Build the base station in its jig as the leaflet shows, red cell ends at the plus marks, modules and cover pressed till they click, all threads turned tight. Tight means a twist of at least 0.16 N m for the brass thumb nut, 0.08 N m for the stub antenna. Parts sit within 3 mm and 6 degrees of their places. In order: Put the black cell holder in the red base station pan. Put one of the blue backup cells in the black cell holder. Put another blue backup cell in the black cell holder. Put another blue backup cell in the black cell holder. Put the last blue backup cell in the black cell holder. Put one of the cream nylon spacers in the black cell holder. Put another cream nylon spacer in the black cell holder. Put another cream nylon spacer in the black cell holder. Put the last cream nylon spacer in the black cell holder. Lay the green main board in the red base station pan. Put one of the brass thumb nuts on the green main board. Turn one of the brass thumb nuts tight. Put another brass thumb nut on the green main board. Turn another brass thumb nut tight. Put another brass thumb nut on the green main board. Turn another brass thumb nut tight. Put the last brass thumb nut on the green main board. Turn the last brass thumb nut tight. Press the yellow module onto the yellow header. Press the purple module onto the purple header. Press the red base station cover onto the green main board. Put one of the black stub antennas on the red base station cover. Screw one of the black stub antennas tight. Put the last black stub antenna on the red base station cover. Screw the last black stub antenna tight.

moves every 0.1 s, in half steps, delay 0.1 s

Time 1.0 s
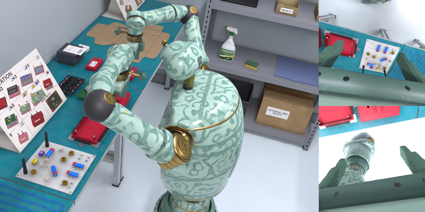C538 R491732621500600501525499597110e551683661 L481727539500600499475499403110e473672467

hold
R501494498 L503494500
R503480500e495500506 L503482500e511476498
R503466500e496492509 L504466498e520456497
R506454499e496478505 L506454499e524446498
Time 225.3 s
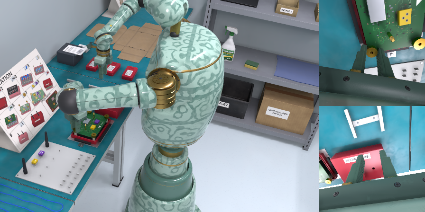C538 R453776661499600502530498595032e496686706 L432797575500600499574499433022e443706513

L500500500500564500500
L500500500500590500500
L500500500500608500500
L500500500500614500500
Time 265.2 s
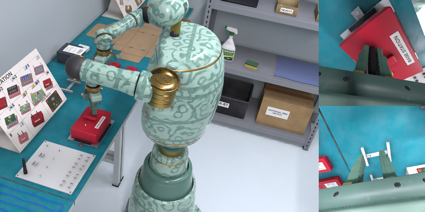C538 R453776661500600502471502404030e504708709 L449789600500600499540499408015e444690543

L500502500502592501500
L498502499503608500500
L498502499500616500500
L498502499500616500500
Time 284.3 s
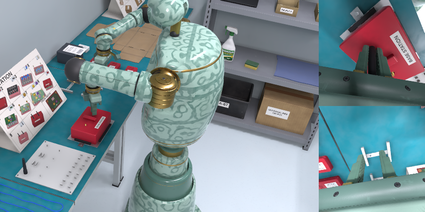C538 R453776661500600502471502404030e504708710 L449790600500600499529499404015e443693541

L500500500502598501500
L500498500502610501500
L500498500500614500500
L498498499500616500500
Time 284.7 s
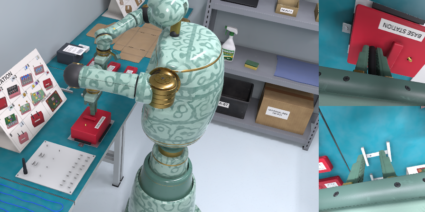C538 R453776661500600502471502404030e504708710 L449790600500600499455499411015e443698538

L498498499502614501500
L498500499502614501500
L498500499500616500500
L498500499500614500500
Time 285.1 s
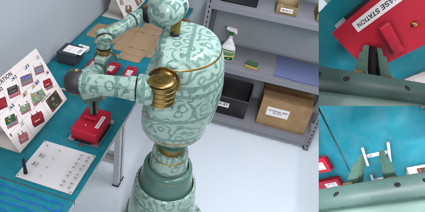C538 R453776661500600502471502404030e504708710 L450790600500600499402500478015e443703535

L497500498500614500500e500514490
L497500498500614500500
L497500498500616500500
L497500498500614500500
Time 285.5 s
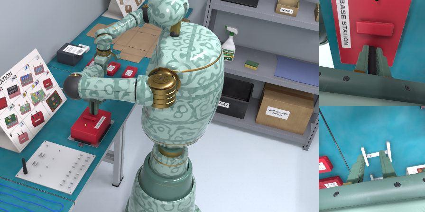C538 R453776661500600502471502404030e504708710 L450790601500600499421501562015e443707534

L497500498502616501500
L497500498502614501500
L494500498500614500500
L494500498500614500500
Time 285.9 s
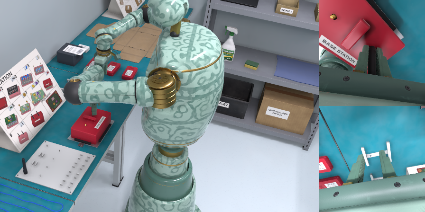C538 R453776661500600502471502404030e504708710 L450790600500600499498501600015e444711532

L494500498502614501500
L496500499502608501500
L496500499502592501500
L496500499502576501500
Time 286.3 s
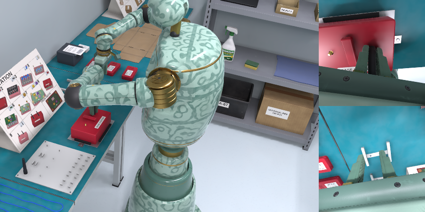C538 R453776661500600502471502404030e504708710 L450790600501600499566500575015e444714531

L496500499499554502500
L497500498499532502500
L497500498502514501500
hold
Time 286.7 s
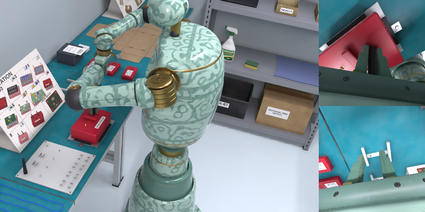C538 R453776661500600502471502404030e504708710 L450790601501600500592500540015e445716530

hold
hold
L496500495499502502510
hold
hold
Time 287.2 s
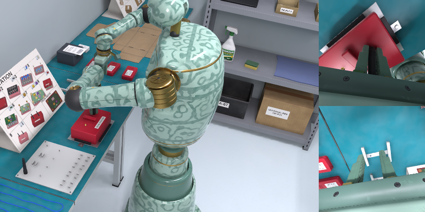C538 R453776661500600502471502404030e504708710 L449790601500600500592500539023e445716530

hold
L502490501
L502474501
L503450500
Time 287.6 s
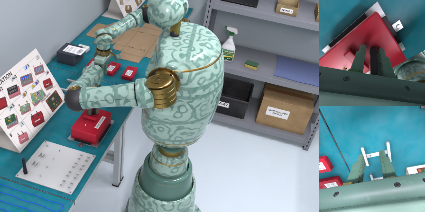C538 R453776661500600502471502404030e504708710 L449789600500600500592500538025e444714530

L503424500
L498404496500496500500e487426493
L492392487498488499500
L477404464498470499500
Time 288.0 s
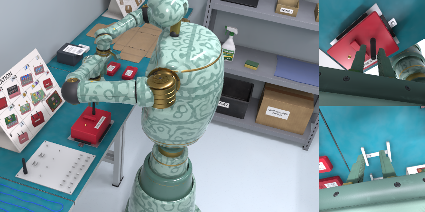C538 R453776661500600502471502404030e504708710 L449774600500600500592500539025e442704529

L456436434501444498500
L442468414501426498500
L436496404498418499500
L436514404498418499500
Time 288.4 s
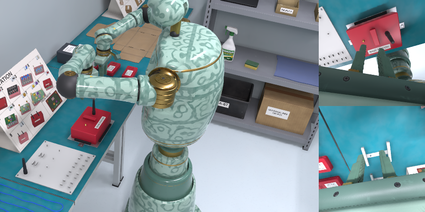C538 R453776661500600502471502404030e504708710 L438759584500600501564500576025e442691510

L436522404498418499500
L434526403498418499500
L434526403499418502500
L434524403499418502500
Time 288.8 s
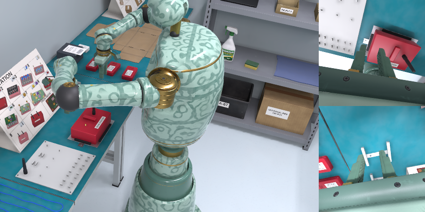C538 R453776661500600502471502404030e504708710 L424765563501600500506500600025e447692494

L436524404500418500500e521500451
L437524406500418500500
L436524404497418500500
L437524406497422500504
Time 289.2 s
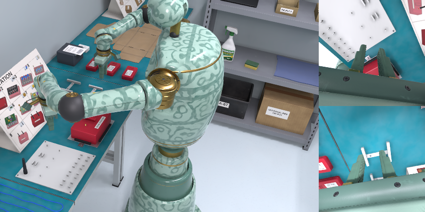C538 R453776661500600502471502404030e504708710 L409770542500600500445500584025e451693485

L439526410500424500500
L444530417500430500500
L451532428499438502500
L461532445499452502500e497514508
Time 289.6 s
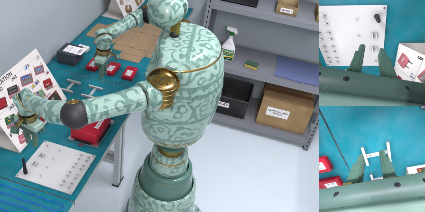C538 R453776661500600502471502404030e504708710 L396777522501600500409501541029e452697483

L476530468499472502500
L491524486499486502500
L498516496
L500506500
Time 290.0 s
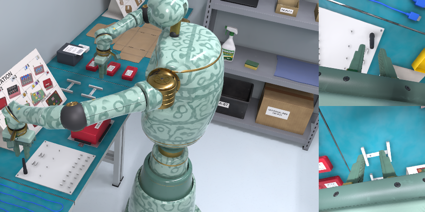C538 R453776661500600502471502404030e504708710 L392782515501600500402501522029e451699485

hold
hold
L502514501
L502532501
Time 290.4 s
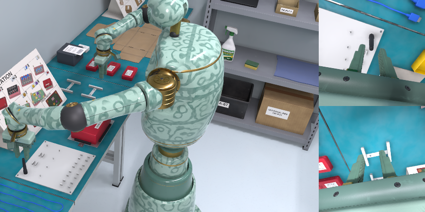C538 R453776661500600502471502404030e504708710 L391783515500600500402500522029e451700485

L500554500
L500568500
L501566498
L503554500
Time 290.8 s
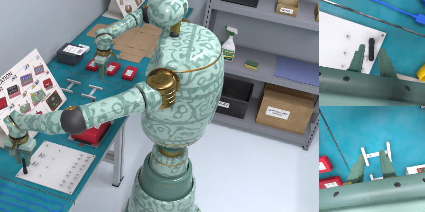C538 R453776661500600502471502404030e504708710 L392794515501600499402501522029e450706488

L502540501
L502528501
L500512500
hold
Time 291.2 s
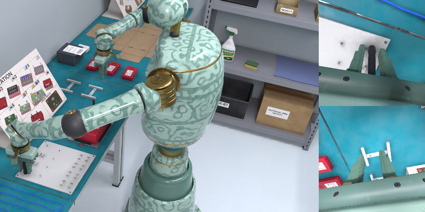C538 R453776661500600502471502404030e504708710 L392804515500600499403501522029e450713491

hold
L501500498500500500479
hold
hold
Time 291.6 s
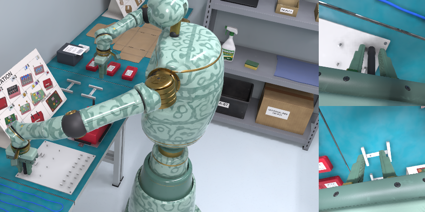C538 R453776661500600502471502404030e504708710 L392805515500600500403500522015e450713491

hold
L502498501
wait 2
L500480500e498480496
L504458505500494500500
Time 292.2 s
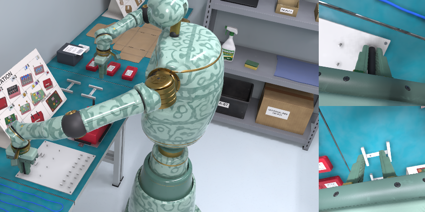C538 R453776661500600502471502404030e504708710 L392804515500600499403500522015e450711491

L522440528500472500500
L541436552500446500500
L559446575501420498500
L574462593500402497500e491446513
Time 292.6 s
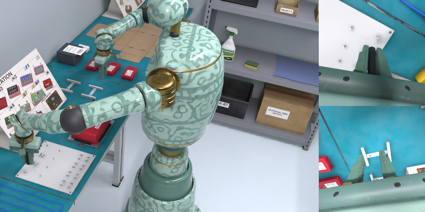C538 R453776661500600502471502404030e504708710 L398792523499600500400499492015e450700486

L579474599500396497500e485452528
L581480603501392498500e480454545
L582484601502392497500
L582484601502392497500
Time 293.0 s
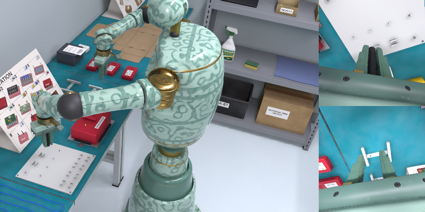C538 R453776661500600502471502404030e504708710 L414786545499600499436499423015e446690495

L579486599500396497500e482474566
L576486597500398497500e484496563
L572490591500402500500e487498562
L564498578500414500500e490492572
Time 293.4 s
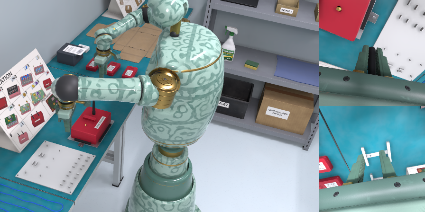C538 R453776661500600502471502404030e504708710 L431783567500600499511499401015e443686510

L545508557501438498500
L529516535501462498500
L514514515502482501500
L505508504
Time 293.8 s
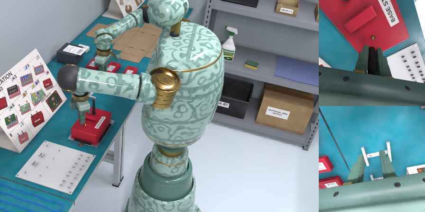C538 R453776661500600502471502404030e504708710 L440786578500600499550499413015e442686520

hold
hold
hold
L512502504
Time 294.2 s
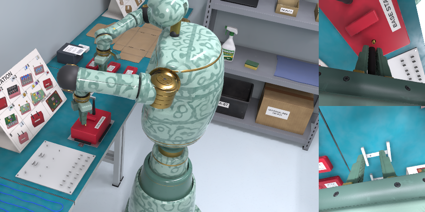C538 R453776661500600502471502404030e504708710 L440786578500600500550500413015e442687520

L523504509
L517504507
L505506504
L500512500500500497500
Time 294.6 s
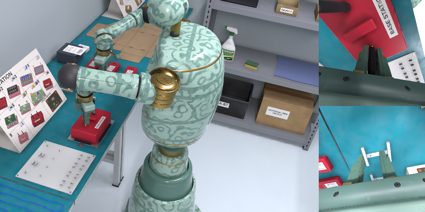C538 R453776661500600502471502404030e504708710 L443788580500600499550500413015e442687522

L501516498
L500510500
hold
hold
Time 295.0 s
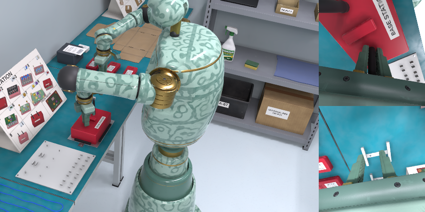C538 R453776661500600502471502404030e504708710 L443789579501600499550499413015e441689523

hold
L500502500502532501500
L501502498502566501500
L501502498500592500500
L501502498500610500500
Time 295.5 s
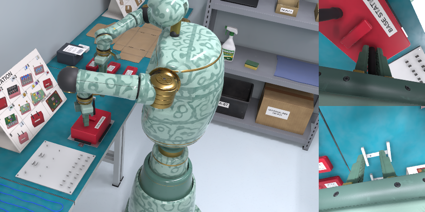C538 R453776661500600502471502404030e504708710 L443790579500600499528499404015e441690522

L500502497502616501500
L498502499502616501500
L498502499500620500500
L497502498501618498500
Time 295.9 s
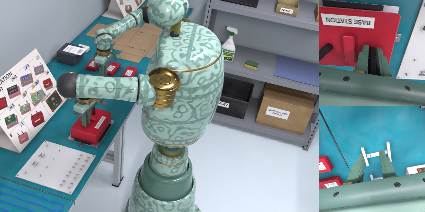C538 R453776661500600502471502404030e504708710 L443790579500600499437499423015e441695518

L497502498503618500500
L497502498502618501500
L497502498500618500500
L496502499500618500500e501512496
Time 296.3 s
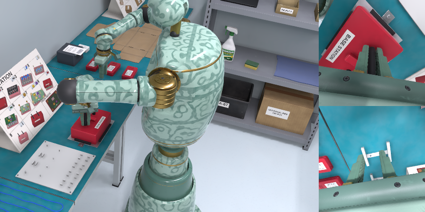C538 R453776661500600502471502404030e504708710 L443790579501600499400501501015e442699515

L496502499502618501500
L496502499502618501500
L496502499502618501500
L496502499502618501500
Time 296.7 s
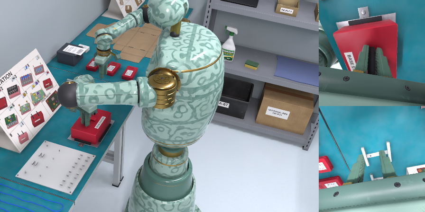C538 R453776661500600502471502404030e504708710 L443790579500600499439501579015e442702514

L496502499500618500500
L496502499502618501500
L496502499502618501500
L497502500500614500500
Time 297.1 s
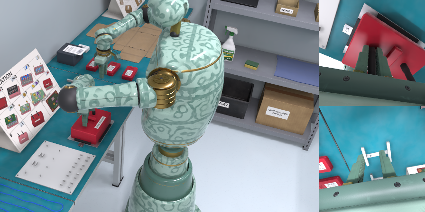C538 R453776661500600502471502404030e504708710 L443790579500600499523501597015e443706513

L497502500500604500500
L497502500502588501500
L496502499502566501500e501504496
L496502499500544500500
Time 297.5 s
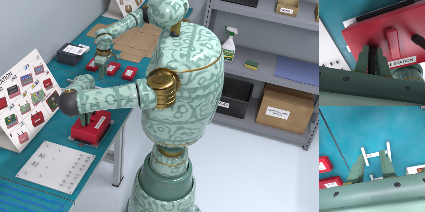C538 R453776661500600502471502404030e504708710 L443790580500600499582500557015e443707512

L496502499500524500500
hold
hold
L496502499500500500510
